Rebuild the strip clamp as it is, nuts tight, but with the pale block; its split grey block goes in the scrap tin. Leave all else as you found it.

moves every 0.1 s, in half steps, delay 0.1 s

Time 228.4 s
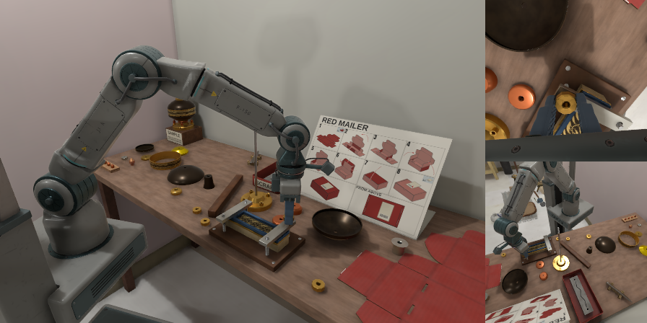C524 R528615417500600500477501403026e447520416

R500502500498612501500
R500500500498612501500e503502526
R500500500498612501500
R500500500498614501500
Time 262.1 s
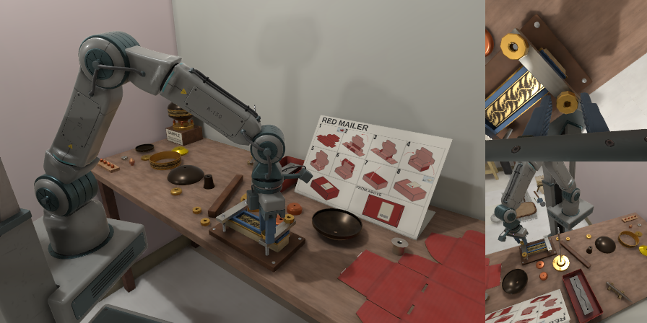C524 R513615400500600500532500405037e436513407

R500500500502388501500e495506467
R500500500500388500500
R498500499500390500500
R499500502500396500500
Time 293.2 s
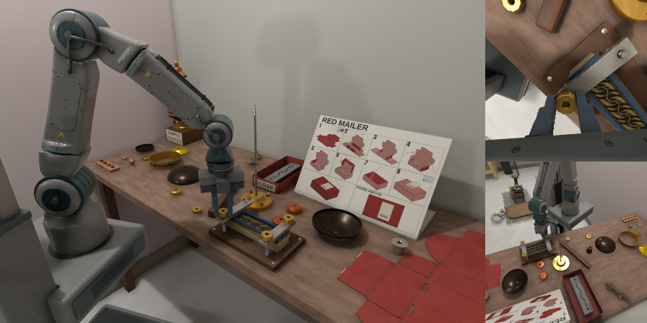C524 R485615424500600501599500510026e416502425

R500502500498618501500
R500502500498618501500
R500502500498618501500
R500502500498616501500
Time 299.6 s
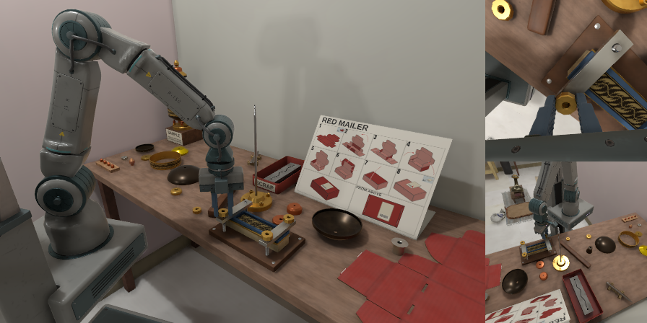C524 R485615424500600500600500508027e416502426

hold
R500500500500524500500
R500500500500564500500
R500500500498598499500
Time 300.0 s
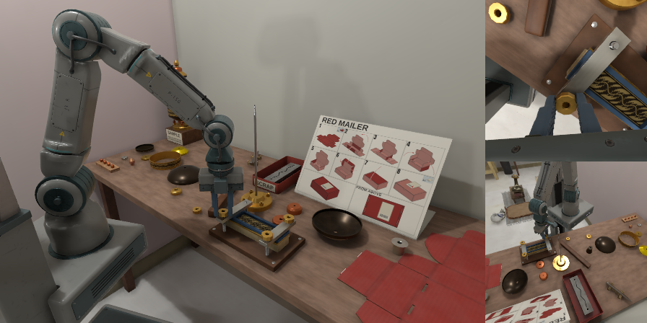C524 R485615424500600500600500497026e416502426

R500500500498610499500
R498500499498612499500
R498500499498612499500
R498500499498610499500
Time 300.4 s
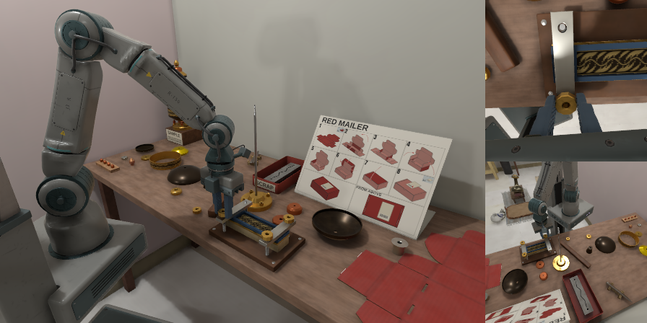C524 R485615424500600501571500429026e416502429

R498500499498610501500
R498500499498612501500
R498500499498612501500
R498500499498612501500
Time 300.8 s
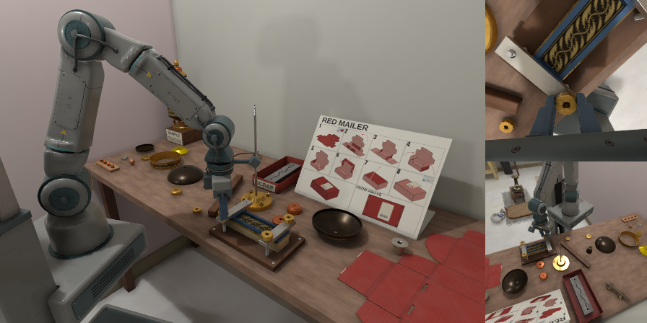C524 R485615424500600501501501400026e416502431

R498500499498610501500
R498500501497610503500
R498500501497610503500
R498500501497612503500
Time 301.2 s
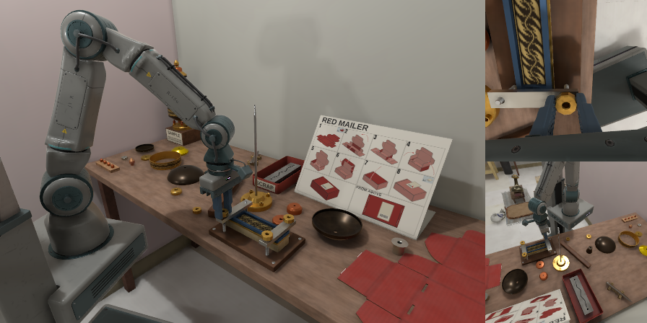C524 R485615424501600501431501427026e416503434

R498500501497612503500
R498500501497612503500
R498500501499610504500e505504520
R499500502499610504500
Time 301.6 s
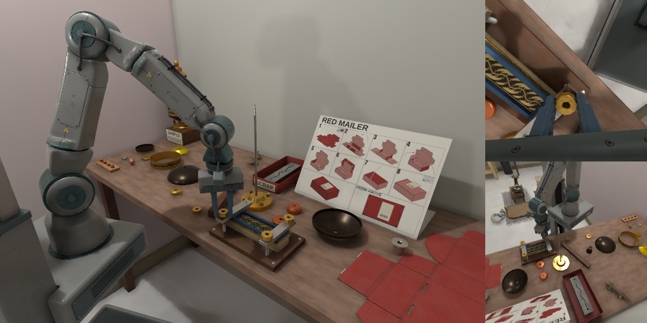C524 R485615424501600500400501496026e416503439

R499500502499612504500
R499500502499612504500
R499500502499612502500
R499500502499612502500
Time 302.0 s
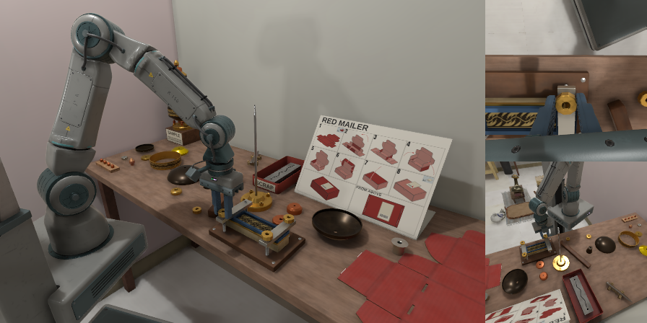C524 R485615424501600500426501567026e416504443

R500500500499612502500
R500500500499608502500
R500500500499602502500
R500500500499580502500
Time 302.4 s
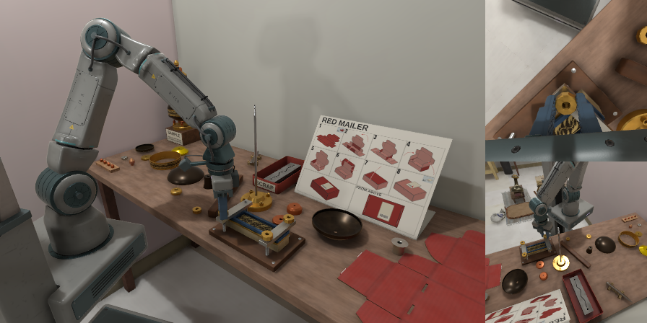C524 R485616424500600500493500600026e417507451

R500500500500550500500e508518538
R500498500500522500511
hold
hold
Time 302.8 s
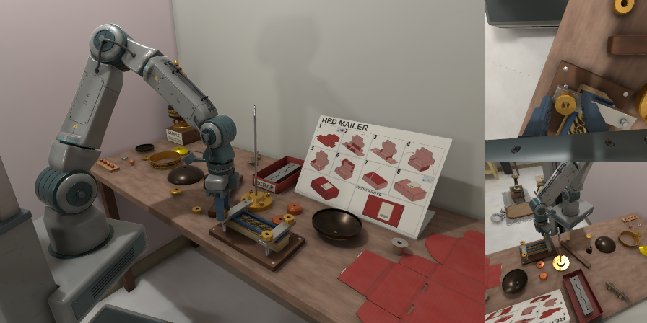C524 R485615425500600500524500597037e418510459

hold
R500502500500476500500
R500500500500434500500
R500500500502400501500
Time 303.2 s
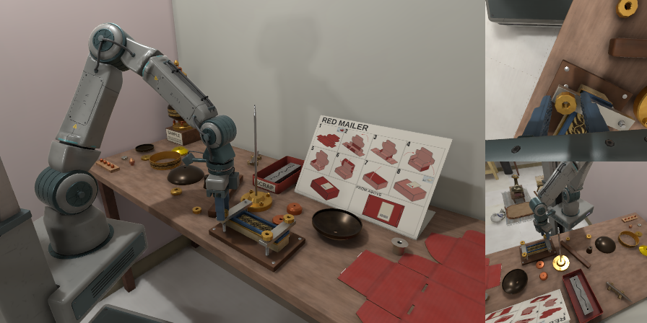C524 R485615424500600500513500599037e418510458

R500500500502386501500
R500500500500384500500
R500500500500386500500
R500500500500386500500
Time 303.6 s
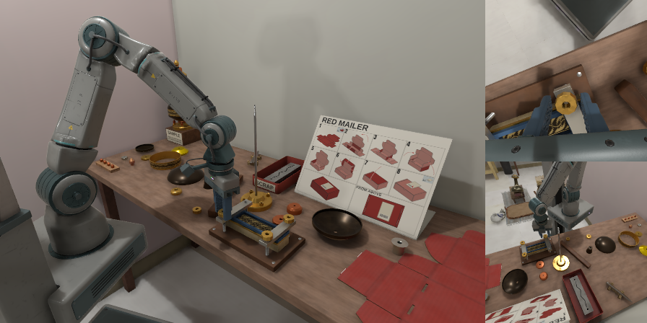C524 R485615424500600500440500580037e417506449

R500500500502386501500
R500500500502384501500
R500498500502386501500
R500500500500386500500
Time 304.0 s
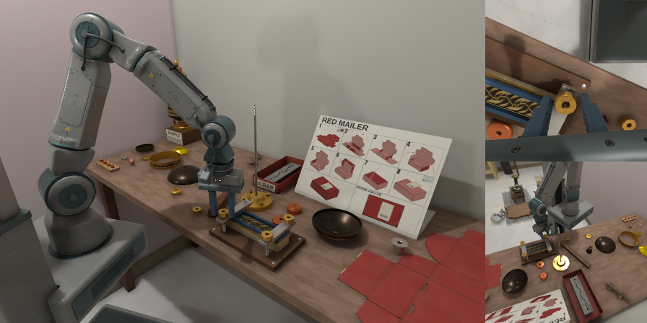C524 R485616424500600500401500512037e417504442

R500500500500386500500
R500500500502384501500
R500500500502384501500
R500500500500384500500
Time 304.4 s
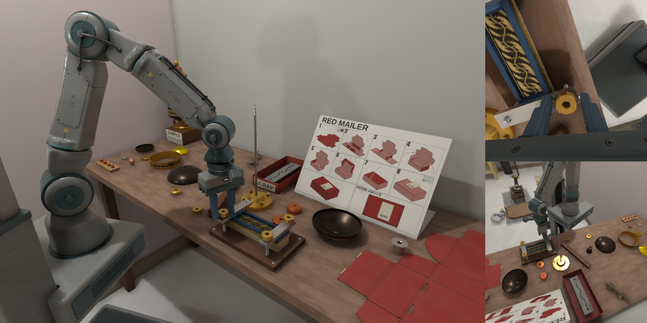C524 R485615424500600500422500438037e416503437

R499500502500386500500
R500500500502386501500
R500500500502386501500
R500500500500384500500
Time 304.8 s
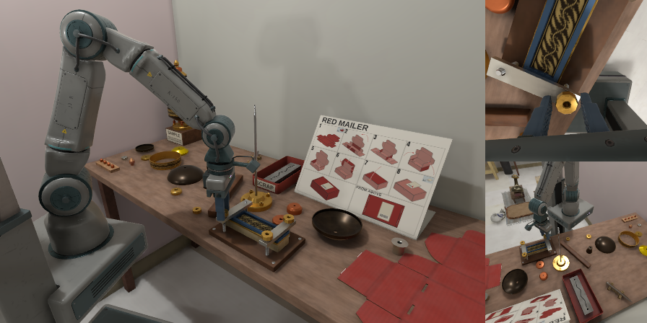C524 R485615425500600500480500402037e416502433

R500500500500384500500
R500500500500386500500
R500498500502386501500
R499498502502408501500
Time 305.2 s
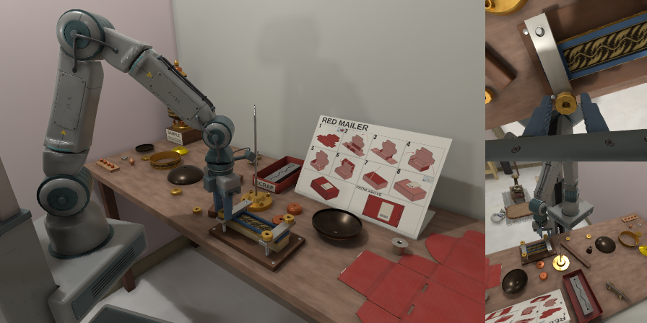C524 R485616424500600500564500423037e416502430

R500500500500450500500
hold
hold
hold
